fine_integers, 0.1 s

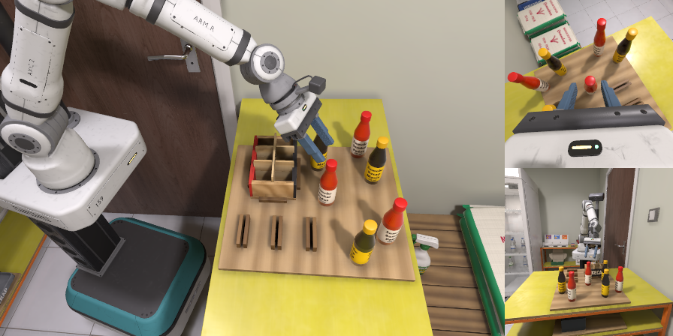R 703 158 1034, 62 -8 -78, -12 -99 1, 45. Base. Camera 780 -364 1600, -28 58 -77, 93 35 -7
70267,15831,103378,29139,-1687,10207,4549,0,0,0

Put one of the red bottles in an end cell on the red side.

70583,15747,102753,29140,-1699,10207,4550,-4,0,0
